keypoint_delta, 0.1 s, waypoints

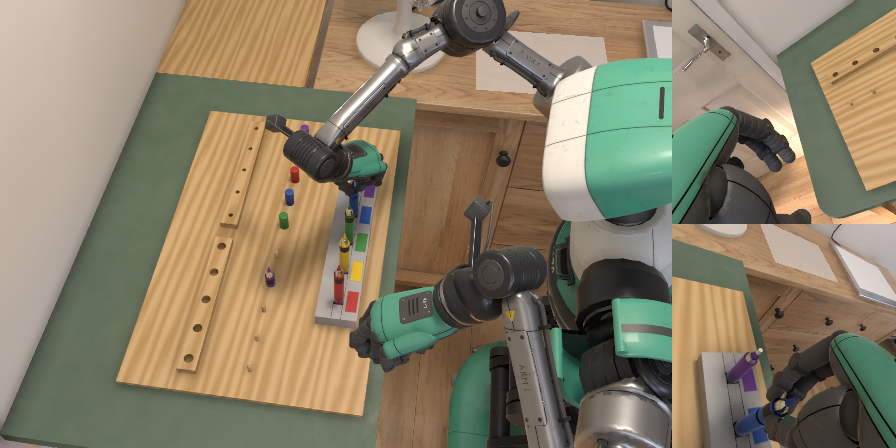R 30 1001 839, 3 100 8, 71 -8 70, 7, tips 15 34 124, 24 58 125, 6 55 125, -10 43 56, -22 42 51. L 75 841 443, 1 100 1, 100 -1 -1, 42, tips 15 -18 124, 23 -75 125, 6 -75 125, -10 -40 66, -21 -39 59. Base. Camera 1121, 0 80 60, 100 0 0

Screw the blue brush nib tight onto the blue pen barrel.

R498501503505499511506501475t500512496i499497499m500493497r499500500l500500500 L500501500t500501500i500500500m500500500r500500500l500500500 B500500500
